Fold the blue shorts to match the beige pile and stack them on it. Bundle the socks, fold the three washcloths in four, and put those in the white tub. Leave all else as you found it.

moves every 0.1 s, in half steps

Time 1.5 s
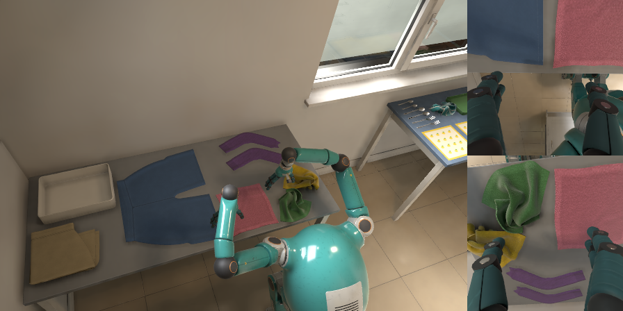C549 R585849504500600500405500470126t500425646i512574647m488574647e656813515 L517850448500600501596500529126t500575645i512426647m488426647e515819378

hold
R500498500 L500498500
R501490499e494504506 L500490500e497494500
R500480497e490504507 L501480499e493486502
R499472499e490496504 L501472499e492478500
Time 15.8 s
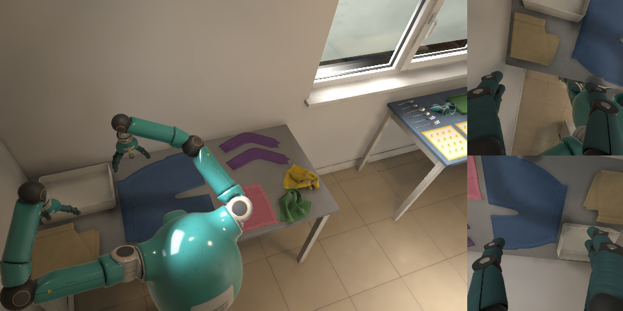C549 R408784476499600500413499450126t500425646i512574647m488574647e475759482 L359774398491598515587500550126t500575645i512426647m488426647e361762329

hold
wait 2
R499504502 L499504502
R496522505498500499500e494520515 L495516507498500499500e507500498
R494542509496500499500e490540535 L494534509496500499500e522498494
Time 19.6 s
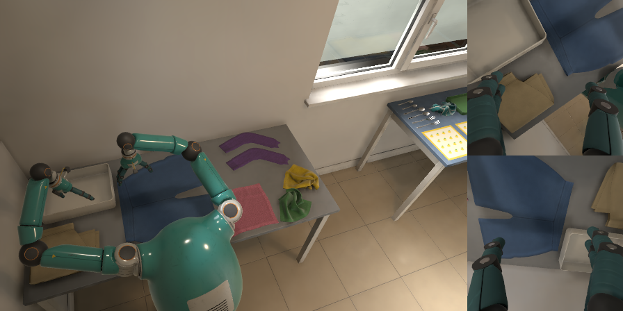C549 R408809476499600499413499450126t500425646i512574647m488574647e472785498 L349818455526595518594480471126t500575645i512426647m488426647e340797376

L531542611499542508500e500500608
L537542607500540511500e509498607
L542540600499538513500e518496602
L543538592497538514500e528488599
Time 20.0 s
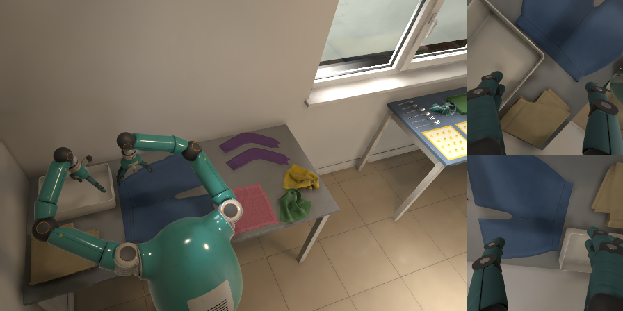C549 R408809476499600499413499450126t500425646i512574647m488574647e472785498 L357827478522597509582486445126t500575645i512426647m488426647e341797400

L544532584498536516500e533486590
L543530575498532516500e537486581
L541528566498530516500e538488573
L538520556500528517500e537488564
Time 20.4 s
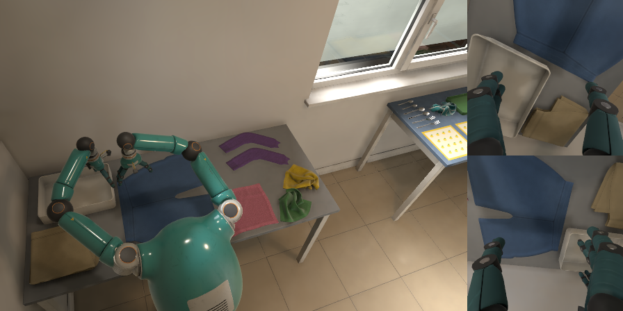C549 R408809476499600499413499450126t500425646i512574647m488574647e472785498 L366834494512599502567494426126t500575645i512426647m488426647e349794418

L533518547500524517500e535490553
L528514539499520514500e532490543
L522512530497516512500e528492533
L517506522499512508500e521494523
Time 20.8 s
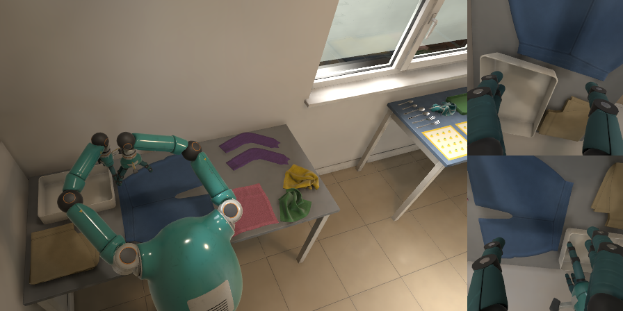C549 R408809476499600499413499450126t500425646i512574647m488574647e472785498 L372836501502600500556499417126t500575645i512426647m488426647e357791428

L509506514500508506500e514496514
L503502508501504503500
hold
hold
hold
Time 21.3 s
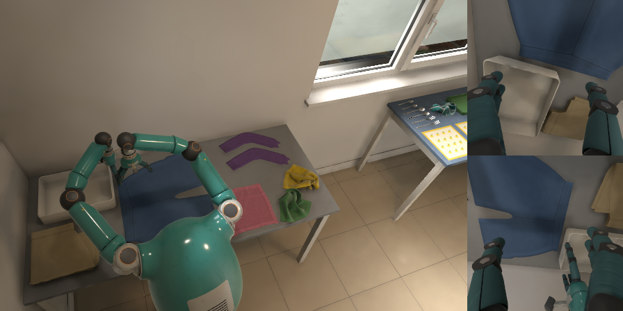C549 R408809476499600499413499450126t500425646i512574647m488574647e472785498 L373837503500600500554500416126t500575645i512426647m488426647e358791430

R505502509500506500500t500507500i500493500m500493500 L502502501t500492500i500508500m500508500
R512506518500514500500t500512500i500488500m500488500e521494513 L502502501500502500500t500488500i500512500m500512500
R519508529499520502500t500511500i500489500m500489500e536486518 L503502503t500489500i500511500m500511500
R525508536499524502500t500509499i500490499m500490499e545486522 L503502503500504500500t500491500i500511500m500511500
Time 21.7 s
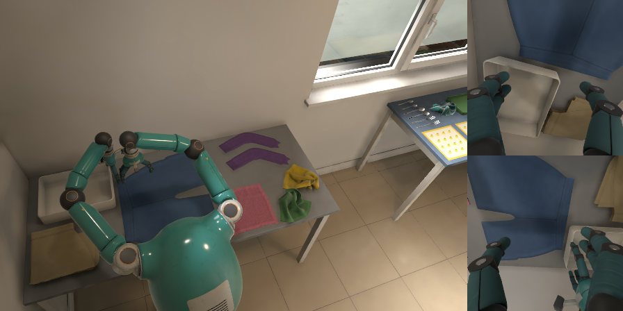C549 R410810480499600499409498458109t500436646i512563647m488563647e476784500 L373837503500600500553500415110t500564646i512437647m488437647e359791431

R529512541499530502500t500507500i500489500m500489500e551488524 L503504503500504500500t500493500i500511500m500511500
R530514544499532504500t500506500i500489500m500489500e553484523 L502506505500504500500t500494500i500511500m500511500
R529516546499532504500t500506500i500488500m500488500e554488521 L502508505500504500500t500494500i500511500m500511500
R528516548497534503500t500506500i500489500m500489500e549498522 L502508505500504500500t500494500i500511500m500511500
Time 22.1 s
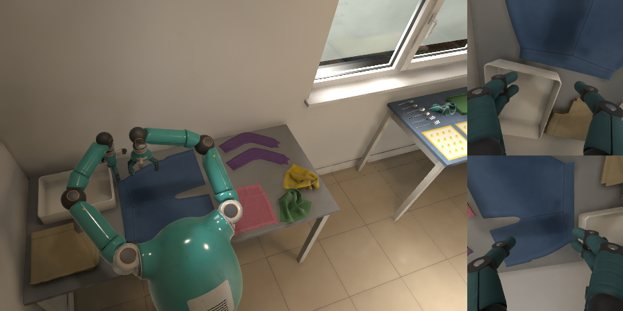C549 R416813489496600499402496480088t500444646i512549647m488549647e487781505 L374838504500600500551500414088t500556646i512450647m488450647e359792431

R528518548497534503500t500507500i500489500m500489500e547506523 L502508505500504500500t500493500i500511500m500511500
R529520546499532502500t500508500i500488500m500488500 L502508505500504500500t500492500i500511500m500511500
R529522546499532502500t500509500i500488500m500488500 L502510505500504500500t500491500i500512500m500512500
R528522548499532504500t500509500i500495500m500495500 L502510505500504500500t500491500i500506500m500506500
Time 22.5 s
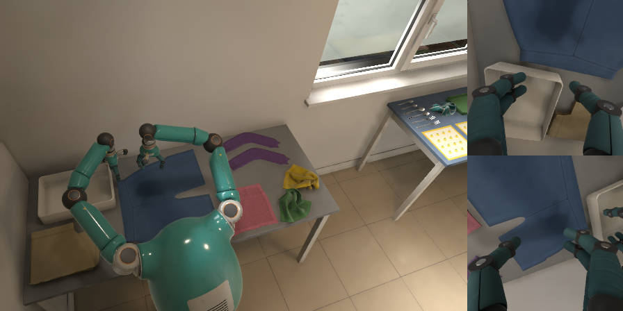C549 R422817499494600499400494505065t500453646i512535647m488535647e496783510 L374840505500600500548500412066t500547646i512464647m488464647e359793432

R528522548499534504500t500509500i500495500m500495500 L502510507500504500500t500491500i500505500m500505500
R527524547499534502500t500511500 L502510507500504500500t500490500i500504500m500504500
R527524547499532502500t500502499i500497499m500497499 L502512505500504500500t500500499i500502499m500502499
R527526547499532502500t500512498i500489498m500489498 L500512504500504500500t500492498i500509498m500509498
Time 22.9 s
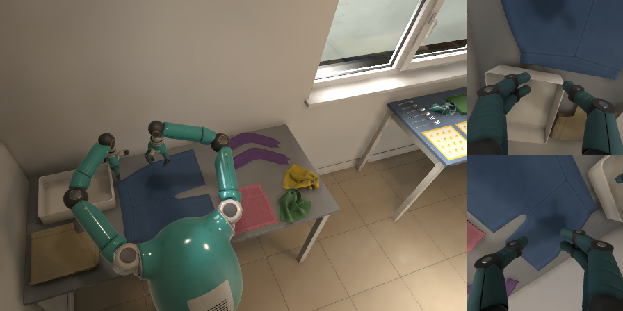C549 R427822508492600499404492526051t500464646i512531647m488531647e505786513 L375842506500600500546500411051t500537646i512469647m488469647e360794434

R527526547499532504500t500503500i500499500m500499500 L502512507500504500500t500496500i500501500m500501500
R527528547497532503500t500512498i500493499m500493499 L502512507500504500500t500495500
R527528547497534501500t500500501i500504501m500504501e534510507 L502512507500504500500t500495500i500501500m500501500
R525528546499534502500e533506504 L502514507500504500500t500498500i500499500m500499500
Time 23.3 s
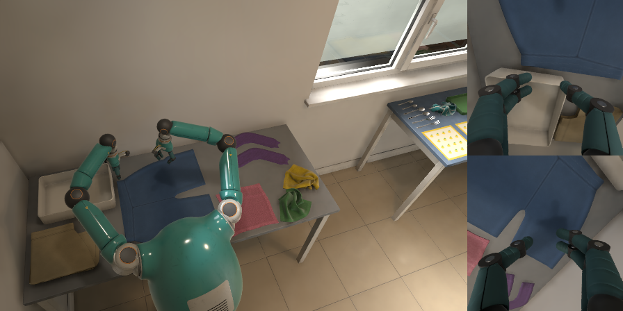C549 R434828520490599500415491552036t500473645i512525646m488525646e512789516 L375845508500600500543500410043t500532645i512471647m488471647e360795435

R525526546501532503500 L502514505500504500500
R525528546499532504500 L500514504500504500500
R524530548499534504500 L500512506500504500500
R524532548499534502500 L501514509500504500500i500499500m500499500
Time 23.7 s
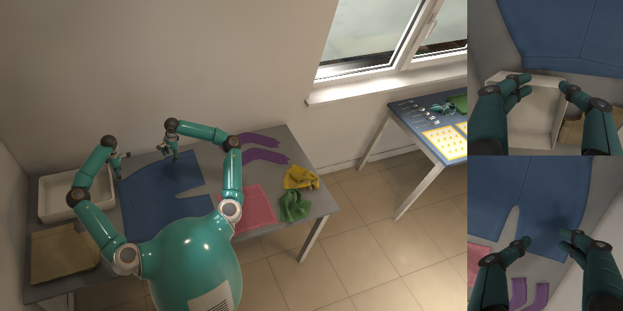C549 R438834529487599501428490569043t500469646i512529647m488529647e519792517 L375848509500600500540500408042t500531645i512471646m488471646e361797436

R524530548497532501500 L501514509500504500500
R524532548497532503500 L500514506500504500500
R524534548496532505500 L500516506
R524536548496532505500 L502518507499504502500
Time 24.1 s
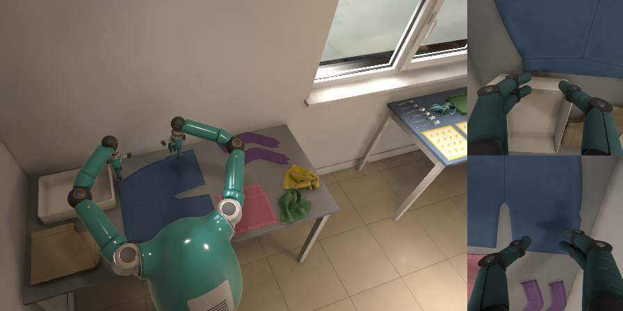C549 R444841541486599502450491586043t500469646i512530647m488530647e523796518 L375851511500600500538500407043t500531645i512470646m488470646e362799437

R523536550497532503500 L502518507
R521538549497532503500 L499518508500502500500
R522542547496532505500 L499520508501504498500
R521544549496534505500 L501522509500504500500
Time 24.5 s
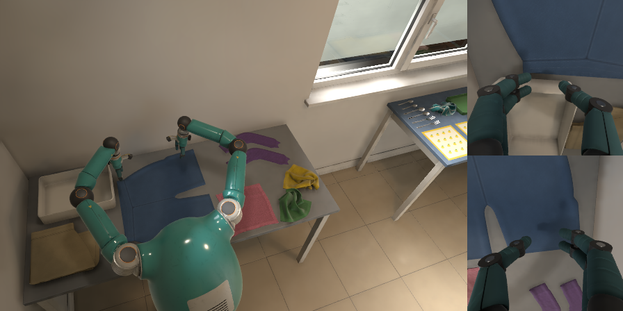C549 R448850552483599503473493596043t500469646i512530647m488530647e526801519 L375855513500600500535500406043t500531645i512470646m488470646e362801439

R521544549495534502500 L501522509500504500500
R521546549495532502500 L499524508
R520546549497532503500 L499524508500504500500
R520546549496532505500 L499524508
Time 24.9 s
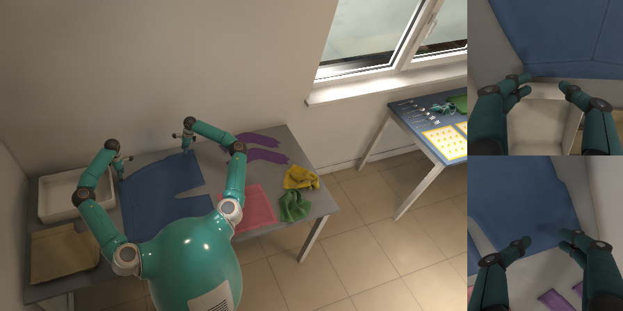C549 R453860562482598503498497600043t500469646i512530647m488530647e527806520 L375860514500600500533500405043t500531645i512470646m488470646e363804441

R518544546496530505500 L499522508500502500500
R516540541497526503500 L499520508500502500500
R511532532499520502500 L500516506
R509524525499516502500 L500512504500502500500
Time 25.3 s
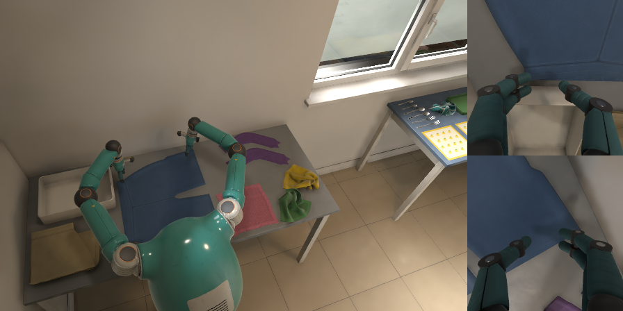C549 R456868571480598504517500598043t500469646i512530647m488530647e525811521 L375865516500600500531500405043t500531645i512470646m488470646e364806442

R506514513 L499506502
L499502502
hold
hold
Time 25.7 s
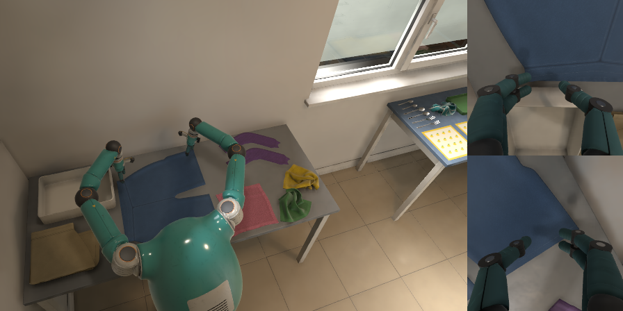C549 R457870573480598504521500598043t500469646i512530647m488530647e525812521 L375866517500600500531500405043t500531645i512470646m488470646e365807443

R500500504501498498500 L499504502
R499502508499494497500 L497508503
R497506512500490496500 L496514505
R496510516500486494500 L493516506
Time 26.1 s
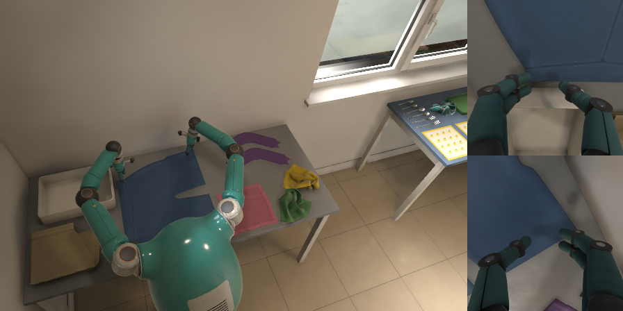C549 R457870574481598503518500598043t500469646i512530647m488530647e522812522 L374867517500600500531500405043t500531645i512470646m488470646e365808443

R495512517500484494500 L493518506500498500500
R496514516500484494500 L493520506
R496516516498484493500 L495524507500498500500
R496516516498482493500 L495524507
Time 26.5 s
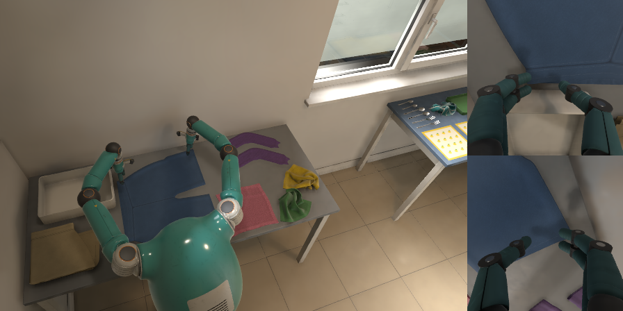C549 R456873578485599501507500600043t500469646i512530647m488530647e514815522 L373871518500600500532500405043t500531645i512470646m488470646e366811444

R495518513501482492500 L496524505502498501500
R496520511501482492500 L497524503
R496520509500484494500 L497526503500498500500
R499522508500484494500 L497528503
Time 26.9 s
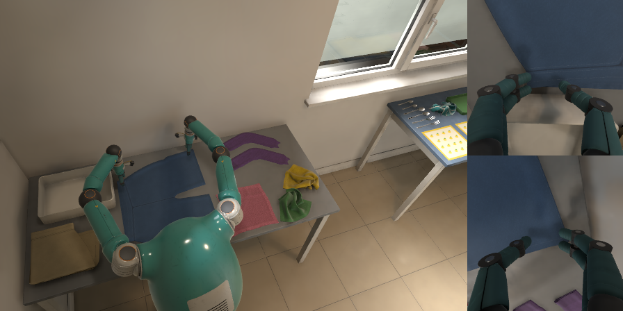C549 R455878580491600499492500600043t500469646i512530647m488530647e505818521 L372877519500600500533500406043t500531645i512470646m488470646e366814445

R499524508500490496500 L499528502
R498526506501496498500 L499528502
R499526504501498498500 L499526502
R499524504 L500524500
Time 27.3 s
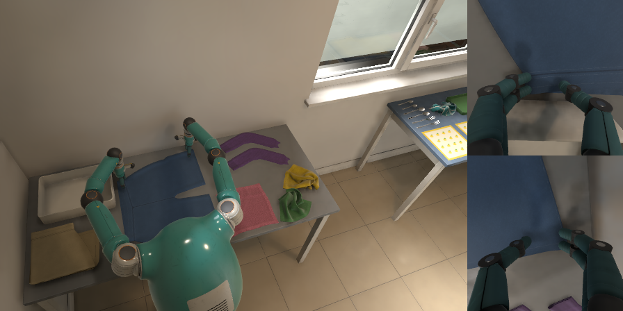C549 R455884582493600499487500599043t500469646i512530647m488530647e500821520 L372883520500600500533500406043t500531645i512470646m488470646e367817446

R499518504 L500518500
R499514502 L500514500
R500508500
hold
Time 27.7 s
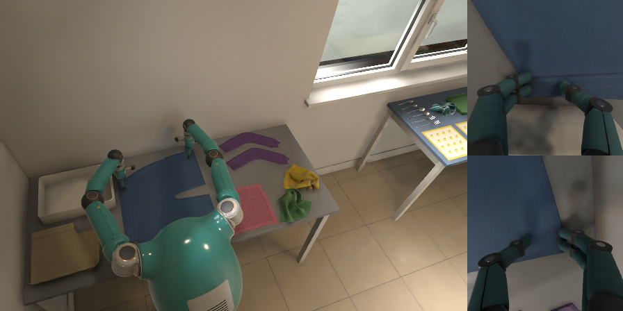C549 R455887582494600499487500599043t500469646i512530647m488530647e498823519 L372886520500600500533500406043t500531645i512470646m488470646e367819446

hold
hold
R501502498 L500502500
R501504496 L500504500
R503504497 L500504500
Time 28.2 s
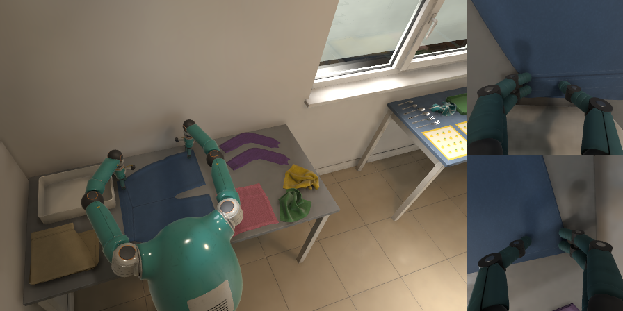C549 R455887582494600499487500599043t500469646i512530647m488530647e499823520 L372887520500600500533500406043t500531645i512470646m488470646e367819446

R501504496 L500504500
R501504496 L500504500
R501504496 L500504500
L500504500
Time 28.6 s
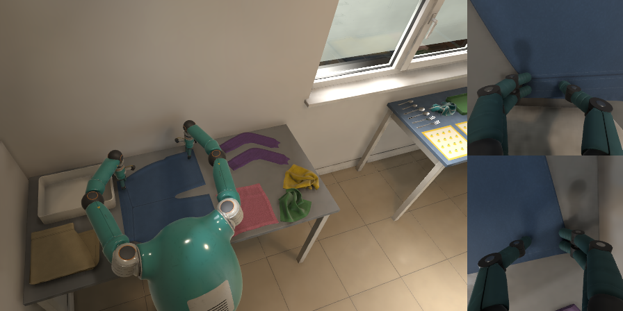C549 R455887581494600499487500599044t500469646i512530647m488531647e501823520 L372887520500600500533500406043t500530645i512470646m488470646e367819446

Lt500501500
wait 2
Rt500506500i500495500m500495500 Lt500496500i500504500m500504500
hold
Rt500506500i500495500m500495500 Lt500496500i500504500m500504500
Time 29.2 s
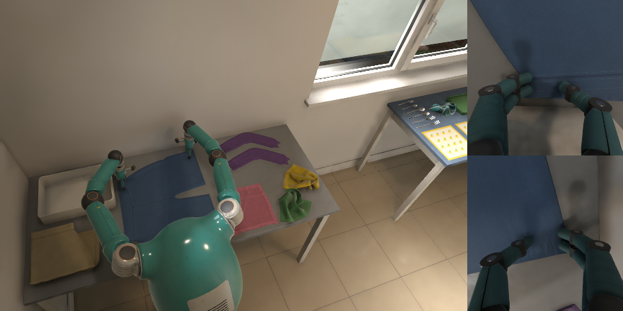C549 R455887581494600499487500599037t500473646i512527647m488529647e502823520 L372887520500600500533500406039t500529645i512472646m488472646e367819446

Rt500506500i500495500m500495500 Lt500495500i500505500m500504500
Rt500506500i500495500m500495500 Lm500504500
Rt500506500i500495500m500495500 Lt500495500i500505500m500504500
Rt500506500i500495500m500495500 Lt500495500i500505500m500504500
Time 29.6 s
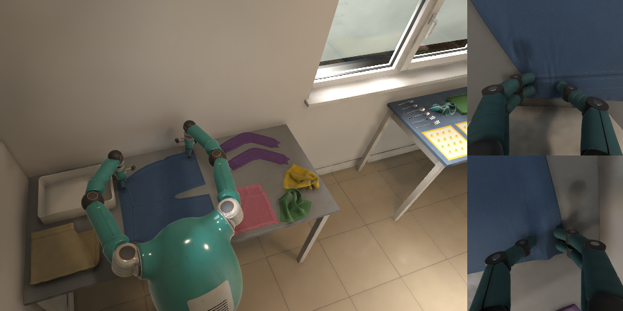C549 R455887581494600499487500599027t500479646i512521647m488524647e502823520 L372887520500600500533500406032t500525646i512476646m488476646e367819446

Rt500507499i500495500m500495500 Lt500495500i500505500m500504500
Rt500507499i500495500m500495500 Lt500495500i500505500m500504500
Rt500507499i500494500m500495500 Lt500494500i500505500m500504500
Rt500506500i500494500m500495500 Lt500494500i500505500m500504501
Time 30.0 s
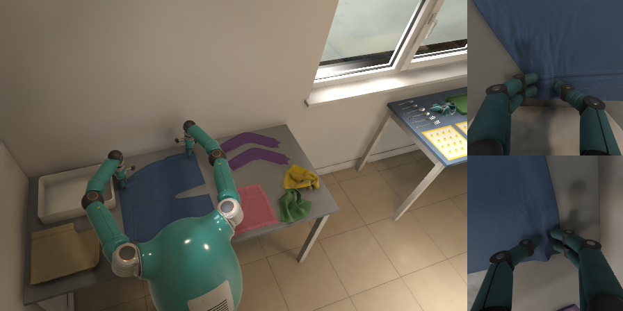C549 R455887581494600499487500599015t500485646i512516647m488519647e501823520 L372887520500600500533500406024t500521646i512481647m488480646e367819446

Rt500505500i500494500m500495500 Lt500493499i500505500m500504500
Rt500506500i500494500m500495500 Lt500493499i500506500m500505500
Rt500507499i500493499m500495500 Lt500493500i500506500m500506500
Rt500505499i500493499m500494500 Lt500494500i500506500
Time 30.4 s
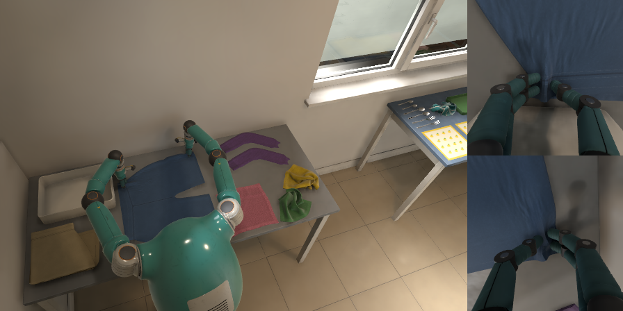C549 R455887581493600499487500599007t500489647i512511648m488515647e501823520 L372887520500600500533500406014t500516646i512485647m488485647e367819446

Rt500502499i500493499m500494500 Lt500493499i500507499m500506499
Ri500493499m500494500 Lt500499499i500507499m500506500
Ri500498499m500493499 Lt500500499i500507499m500506500
Rm500493499 Li500507499m500506499
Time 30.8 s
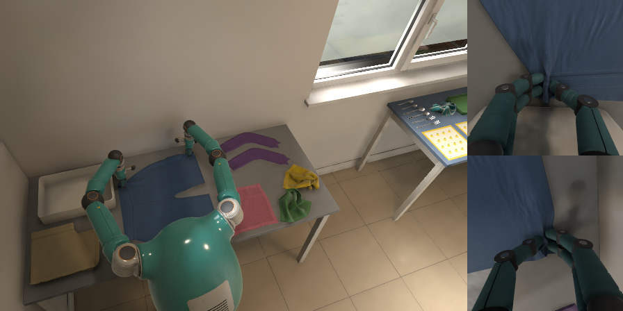C549 R455887581493600499487500599003t500488647i512508648m488510647e501823520 L372887520500600500533500406007t500514646i512490647m488490647e367819446

Rm500493499 Li500507499m500507499
Rm500493499 Li500507499m500507499
Rm500496499 Li500507499
Rt500514494i500490496m500490495 Li500503499m500507499
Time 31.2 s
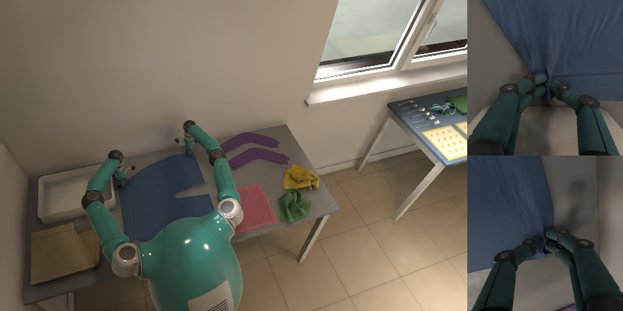C549 R455887581493600499487500599002t500488647i512509647m488506648e501823520 L372887520500600500533500406005t500516646i512494648m488494648e367819446

Rt500524487i500481491m500482490 Lt500487495i500511495m500510495
Rt500531480i500475486m500476486 Lt500476489i500519490m500518491
Rt500530481i500477487 Lt500469482i500525485m500524486
Lm500524486
Ri500480489 Li500524486
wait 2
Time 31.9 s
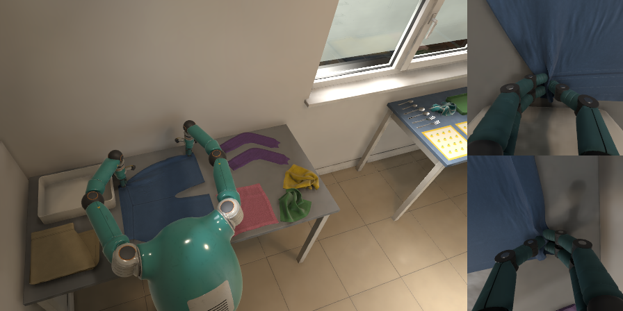C549 R455887581494600499487500599000t500492645i512505645m488505646e501823520 L372887520500600500533500406000t500512645i512496647m488495647e367819446

R501498498 L500498496
R502488494 L500492494
R504476491e524476505 L503484493
R504468489 L504478491
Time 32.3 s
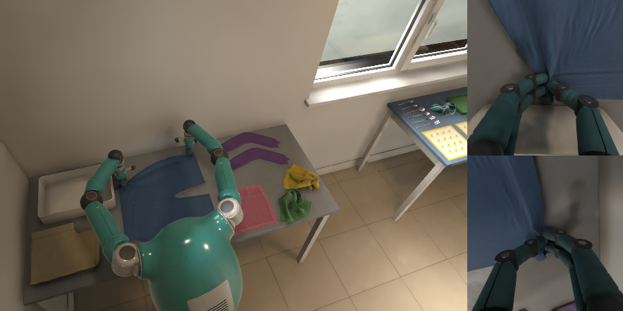C549 R455885580494600499487500599000t500492645i512505645m488505646e505821521 L373885519500600500533500406000t500512645i512496647m488495647e366818445

R507462483502498501500 L504476489502500501500
R506460479504496501500 L505480487504500501500e484476485
R508462475506496502500 L505482487
R509464471506496502500 L505486487504500501500
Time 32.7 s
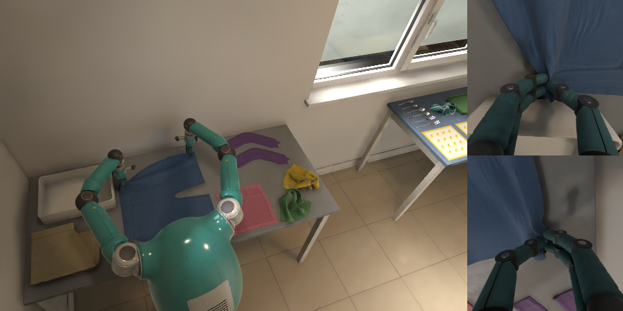C549 R457876575493600502485497599000t500492645i512505645m488505646e514814522 L374880517499600502533502406000t500512645i512496647m488495647e363813442

R510466470504496500500 L504490489504500501500
R509464471504496500500 L504488491506500500500
R510466470506494500500 L504490491
R511466468506494502500 L504490489504500501500
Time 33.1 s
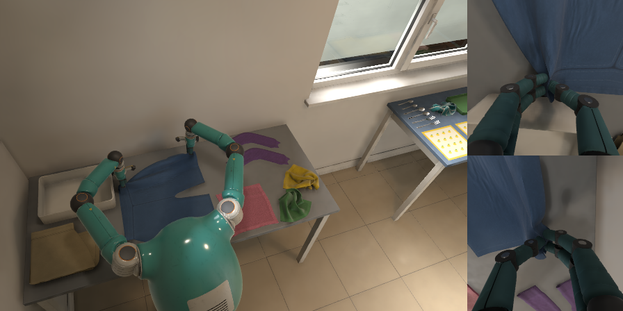C549 R459869569492599507481492598000t500492645i512505645m488505646e524809521 L375878515499600506534506406000t500512645i512496647m488495647e360811439

R509468467506496502500 L504490489506500502500
R511468468504496500500 L504492489506500502500
R511470468504494500500 L503492488504500501500
R510470465506494500500 L503490488504500501500
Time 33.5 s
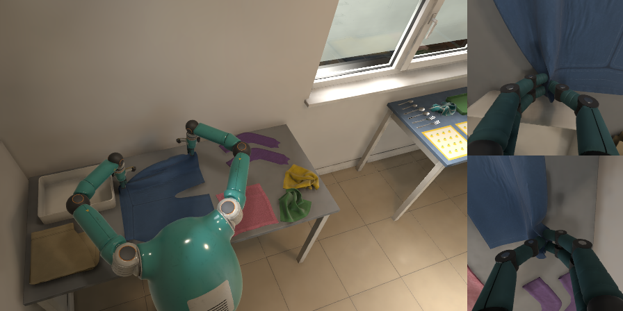C549 R461862562491599511478488597000t500492645i512505645m488505646e532805519 L376876512497599510533510406000t500512645i512496647m488495647e357809435

R510470465506496500500e528478489 L503490488504500500500
R511470466505496498500e523478490 L505490487504500500500
R512472464505496498500e526480489 L505490487504500501500
R510472463504494500500 L505488487506500502500
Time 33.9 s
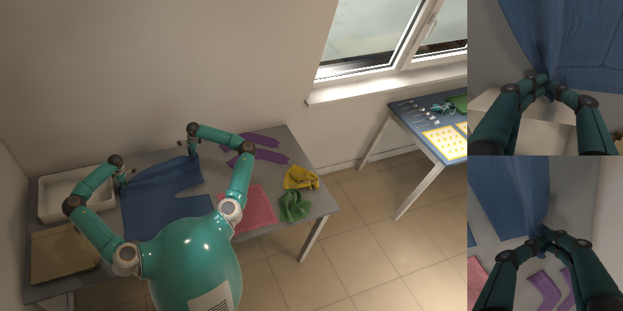C549 R464855554492598516475483595000t500492645i512505645m488505646e538800517 L376874510496599513534514407000t500512645i512496647m488495647e354807432

R512474464504494500500 L503492486
R512474464505496498500 L503492486504500501500
R512474464505496498500 L504490489506500502500
R511476461505496498500 L503490486
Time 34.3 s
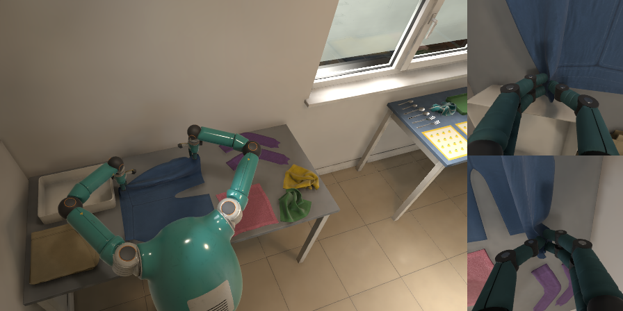C549 R466850547492598520471479593000t500492645i512505645m488505646e543798515 L377872507494598517533518407000t500512645i512496647m488495647e352805429

R512478464505496498500 L503492488504500501500
R511480468503496499500 L504494491504500501500
R508484475503496499500 L503496493
R507490481 L503496493503500499500
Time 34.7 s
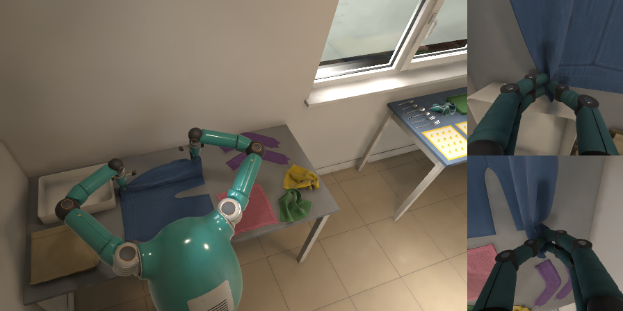C549 R469845540492597523468476592000t500493645i512505645m488505646e547796513 L378870505493598519533520408000t500512645i512496647m488495647e351804426

R504496491
hold
hold
hold
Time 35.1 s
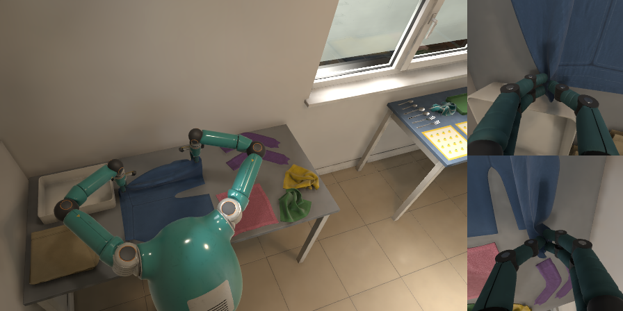C549 R469845538492597523468476592000t500493645i512505645m488505646e547795512 L378870504494598520533521408000t500512645i512496647m488495647e350804425

hold
hold
hold
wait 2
R501492496502500501500
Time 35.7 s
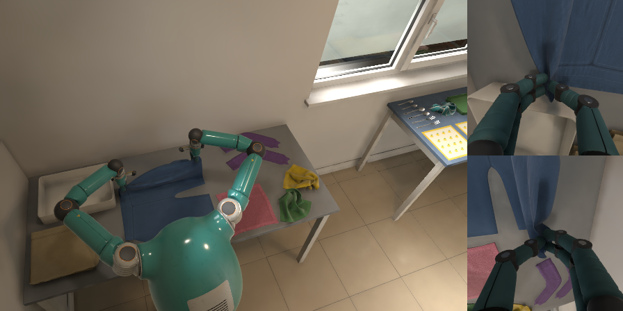C549 R469845539492597523468476592000t500493645i512505645m488505646e547795512 L378870504494598520533521408000t500512645i512496647m488495647e350804425

R502486494504500501500 L501498498502500501500
R503480493504500501500 L501498496506500502500
R506476490506500502500 L500496496506500502500
R507474488506500500500 L500498494506500502500
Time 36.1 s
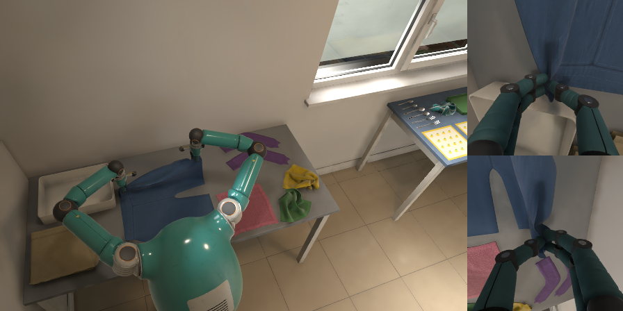C549 R469842537491596525468473591000t500493645i512505645m488505646e549794511 L378870504493597522533523409000t500512645i512496647m488495647e350804424

R504474489506500500500 L501496496506500502500
R503478493 L501498496504500501500
R502484494502500501500 L501498498504500501500
R503492497502500501500
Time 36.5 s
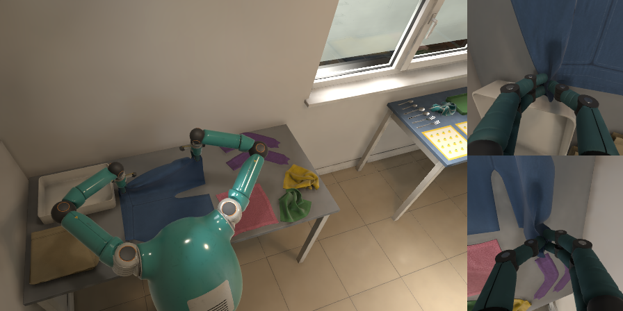C549 R470836535491595529468469590000t500493645i512505645m488504646e550793510 L379869503492596526533527410000t500512645i512496647m488495647e349803422

hold
hold
R500500500
hold
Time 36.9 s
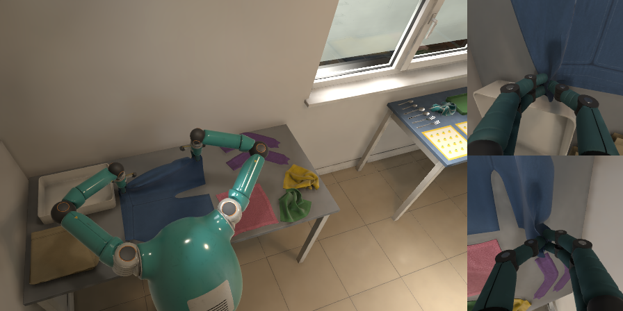C549 R471836535490595530468469590000t500493645i512505645m488504646e550793510 L379869503491596526533528410000t500512645i512496647m488495647e349803422

hold
B493501500
B479504500
B464507500
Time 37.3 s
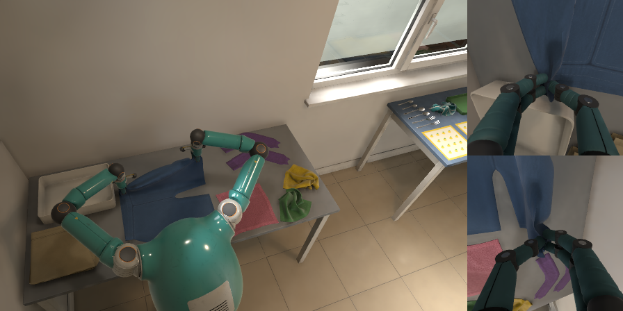C549 R471837533491595529468470590000t500493645i512505645m488504646e551793507 L379870501492596526533527409000t500512645i512496647m488495647e350803419

B453509500
R503494493 B446510500
B444511500
B448510500
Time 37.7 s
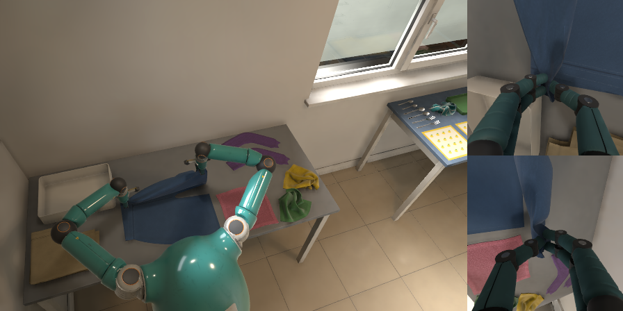C549 R479836510490595530468469590000t500493645i512505645m488504646e559793486 L387869478491596526533528410000t500512645i512496647m488495647e357803398

B457508500
B470506500
B486503499
hold
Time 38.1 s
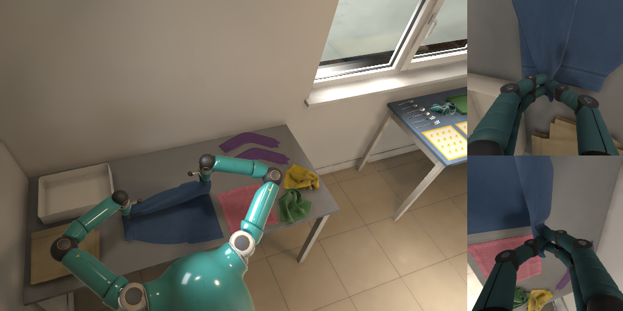C549 R484835496490595530468468589000t500493645i512505645m488504646e564793472 L392868464491596527533528410000t500512645i512496647m488495647e362803384

hold
hold
hold
hold
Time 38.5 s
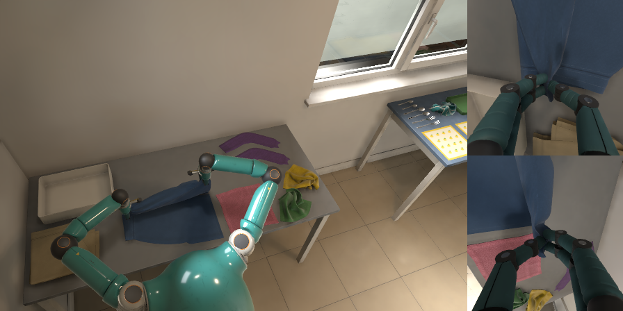C549 R484836497490595530469469590000t500493645i512505645m488504646e563793473 L392869466491596526533528410000t500512645i512496647m488495647e362803385

hold
hold
L500500500
R500500500
